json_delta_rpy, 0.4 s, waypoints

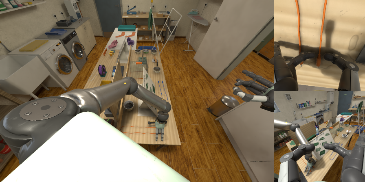R 553 -167 555, 23 95 -21, 97 -24 -6, 21, tips 0 -20 129, 23 103 129, 0 18 131, -23 103 129. L 435 24 0, -4 -3 -100, 85 52 -5, 21, tips 0 20 128, 23 -102 129, 0 -18 131, -23 -101 130. Base. Camera 120 38 837, 53 34 -78, 53 -85 0

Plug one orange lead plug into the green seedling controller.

{"right": {"position": {"x": 0.3, "y": 0.1, "z": -0.1}, "thumb": {"thumb_x": 0.0, "thumb_y": -0.1, "thumb_z": -0.1}, "index": {"index_x": 0.0, "index_y": 0.0, "index_z": 0.2}, "middle": {"middle_x": 0.0, "middle_y": 0.3, "middle_z": 0.1}, "ring": {"ring_x": 0.0, "ring_y": 0.0, "ring_z": 0.2}}, "left": {"position": {"x": -0.3, "y": 0.7, "z": -1.4}, "rotation": {"roll": 0.0, "pitch": 0.1, "yaw": 0.0}, "grip": 0.08, "thumb": {"thumb_x": 0.0, "thumb_y": -4.3, "thumb_z": 0.9}, "index": {"index_x": 0.0, "index_y": 0.2, "index_z": 0.0}, "middle": {"middle_x": 0.0, "middle_y": 5.0, "middle_z": 0.0}, "ring": {"ring_x": 0.0, "ring_y": -1.6, "ring_z": -1.1}}, "base": {"forward": 0.0, "left": 0.1, "turn_left": 0.0}}
